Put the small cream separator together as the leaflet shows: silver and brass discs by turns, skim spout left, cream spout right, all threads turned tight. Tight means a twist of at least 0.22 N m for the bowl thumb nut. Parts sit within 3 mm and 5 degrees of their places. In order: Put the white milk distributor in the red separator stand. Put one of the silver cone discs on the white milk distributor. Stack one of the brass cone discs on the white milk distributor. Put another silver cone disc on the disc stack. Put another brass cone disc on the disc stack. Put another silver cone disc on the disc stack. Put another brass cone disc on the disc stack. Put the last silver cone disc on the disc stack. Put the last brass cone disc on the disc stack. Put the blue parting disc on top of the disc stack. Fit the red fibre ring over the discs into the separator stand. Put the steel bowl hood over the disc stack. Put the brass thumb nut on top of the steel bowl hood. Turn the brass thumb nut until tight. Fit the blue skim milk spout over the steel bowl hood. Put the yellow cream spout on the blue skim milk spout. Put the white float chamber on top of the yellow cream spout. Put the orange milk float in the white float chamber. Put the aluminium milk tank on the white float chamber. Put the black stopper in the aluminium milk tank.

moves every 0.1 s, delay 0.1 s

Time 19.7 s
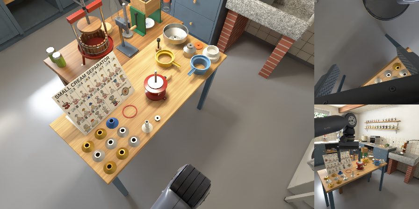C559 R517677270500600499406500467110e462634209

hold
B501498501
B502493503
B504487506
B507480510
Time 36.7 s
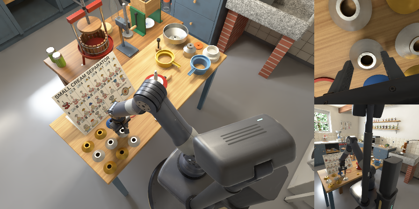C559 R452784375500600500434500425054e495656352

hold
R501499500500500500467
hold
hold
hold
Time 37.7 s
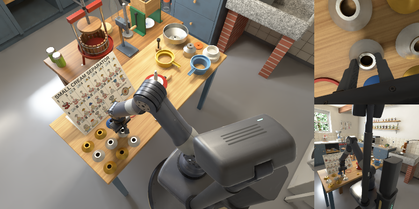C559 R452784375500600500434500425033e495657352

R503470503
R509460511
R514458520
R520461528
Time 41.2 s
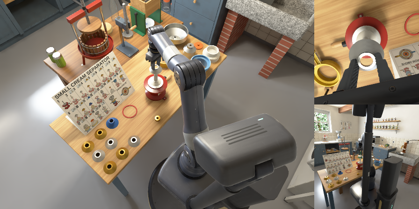C559 R500727446500600500434500425033e530649369

R501531499
R501527499
R501523499
R500521499
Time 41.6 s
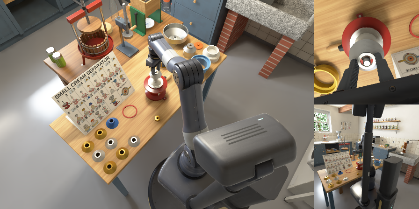C559 R500738446500600500434500425033e528651372

R500527500
R501533499
R501525499
R501514499
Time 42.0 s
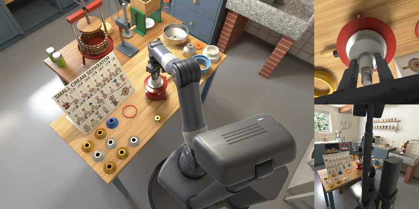C559 R500749446500600500434500425033e527654376

R500505500
R500501499500500500513
hold
hold
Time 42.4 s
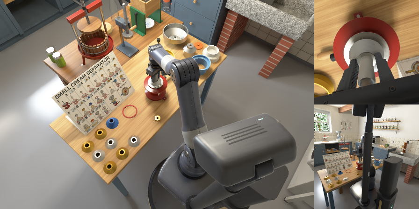C559 R500755446500600500434500425038e526655377

hold
hold
hold
R501484500
R501466500
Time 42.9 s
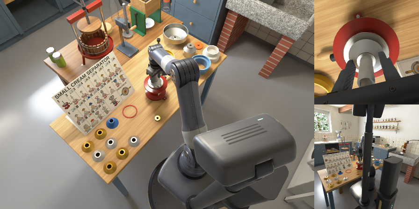C559 R500755446500600500434500425046e526655377

R500453499
R497451496500500500508
R489457489
R481471481
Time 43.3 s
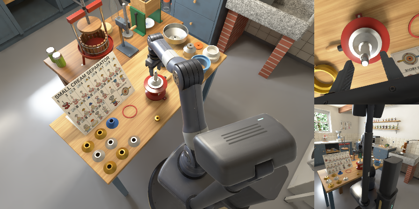C559 R499735445500600500434500425054e529650371

R471491472
R464506466
R462515463
R463519464
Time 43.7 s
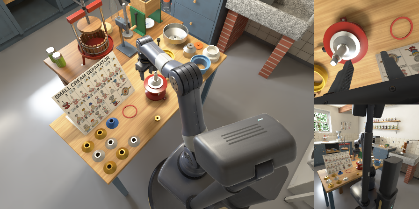C559 R485733432500600500434500425054e525647364

R463521464
R463521464
R464520465
R463520464
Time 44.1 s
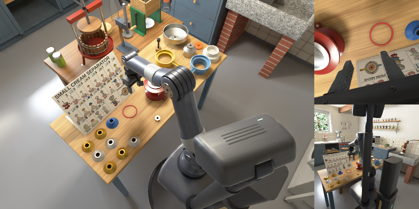C559 R471741418500600500434501425054e519646359

R464520465
R463520465
R464520465
R464520464
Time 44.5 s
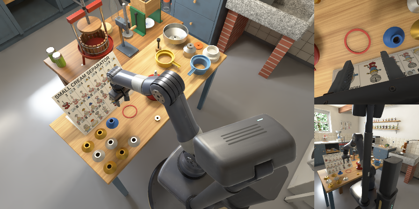C559 R452751401500600501434501425054e510649356

R464520465
R464520466
R463521465
R465521465
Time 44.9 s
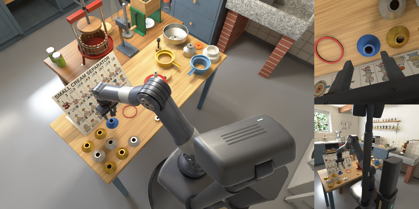C559 R436760386500600501434501425054e498654352

R465523466
R468525469
R479527478
R490526489
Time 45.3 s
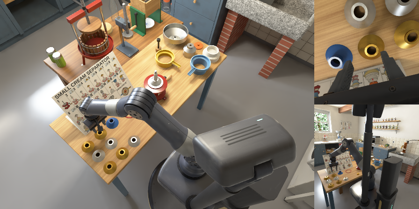C559 R421771372500600501434501425054e486662348

R497515497499500501500
hold
hold
hold
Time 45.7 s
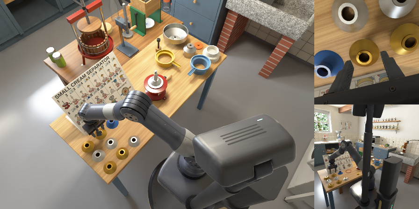C559 R419777370500600500434500425054e482666347

hold
R502499501
hold
R502499501
hold
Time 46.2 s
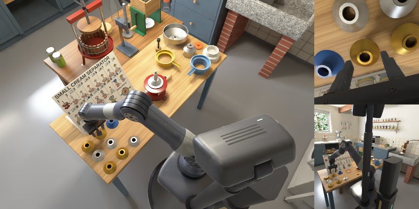C559 R420777370500600500434500425054e482666348

hold
hold
R501509503
R500518506
R501517505
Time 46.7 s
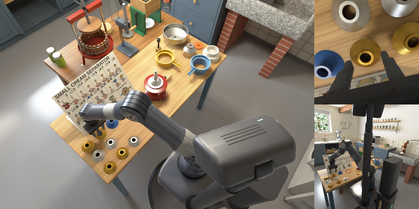C559 R420779371500600500434500425054e481667348

R501510502
R501504500
hold
hold
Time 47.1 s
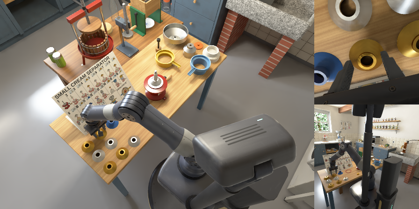C559 R420784372500600500434500425054e479670350

R501499500500500500467
hold
hold
hold
hold
